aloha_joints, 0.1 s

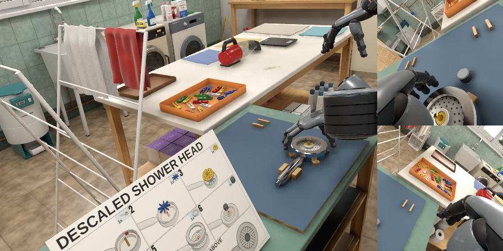R joints 98 52 -61 121 76 -97 88, 506 11 314, 0 0 -100, 100 0 0, 96, tips 17 -13 122, 29 106 123, 6 107 125, -18 107 121. L joints 75 70 -91 134 43 -88 120, 511 174 51, 0 3 -100, -84 -54 -2, 96, tips 17 24 116, 30 -117 117, 6 -119 118, -19 -118 114. Torso joints 625. Base. Camera 40 1001 633, 71 -54 -46, -65 -75 -13
[1.304, 1.229, -1.590, 2.334, 0.749, -1.541, 2.090, 1.00, 0.017, 0.024, 0.116, 0.030, -0.117, 0.117, 0.006, -0.119, 0.118, -0.019, -0.118, 0.114, 1.703, 0.914, -1.072, 2.111, 1.324, -1.693, 1.530, 1.00, 0.017, -0.013, 0.122, 0.029, 0.106, 0.123, 0.006, 0.107, 0.125, -0.018, 0.107, 0.121, 0.625, 0.000, 0.000, 0.000]

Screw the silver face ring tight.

[1.349, 1.148, -1.595, 2.282, 0.865, -1.666, 2.246, 1.00, 0.016, 0.024, 0.116, 0.031, -0.117, 0.116, 0.006, -0.118, 0.117, -0.019, -0.117, 0.115, 1.703, 0.913, -1.072, 2.110, 1.325, -1.693, 1.531, 1.00, 0.017, -0.013, 0.122, 0.029, 0.106, 0.124, 0.006, 0.107, 0.125, -0.018, 0.107, 0.121, 0.625, 0.000, 0.000, 0.000]
